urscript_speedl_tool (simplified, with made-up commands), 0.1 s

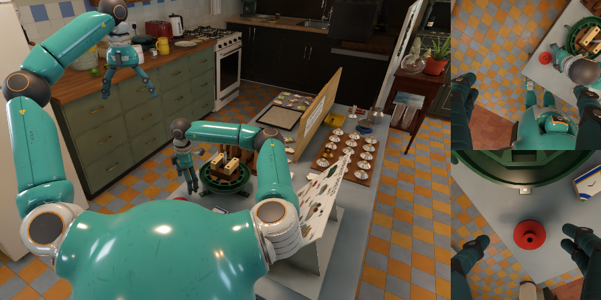R -144 708 816, 0 100 1, 53 0 -85, 98, tips 0 -58 145, 12 56 146, -12 56 147. L -296 349 820, 0 100 0, 100 0 2, 126, tips 0 75 145, 12 -74 147, -12 -74 147. Base. Camera 803, 1 57 82, 100 -1 0

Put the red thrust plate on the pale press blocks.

right: speedl(in_tool([-0.103, 0.006, 0.110, 0.01, 0.01, -0.72]), a=5)
right: rq_move(56)
right: set_thumb([0.000, 0.000, 0.000])
right: set_index([0.000, 0.000, 0.000])
right: set_middle([0.000, 0.000, 0.000])
left: speedl(in_tool([0.000, 0.000, 0.000, 0.00, 0.00, 0.00]), a=5)
left: rq_move(0)
left: set_thumb([0.000, 0.000, 0.000])
left: set_index([0.000, 0.000, 0.000])
left: set_middle([0.000, 0.000, 0.000])
set_base([0.000, 0.000, 0.00])
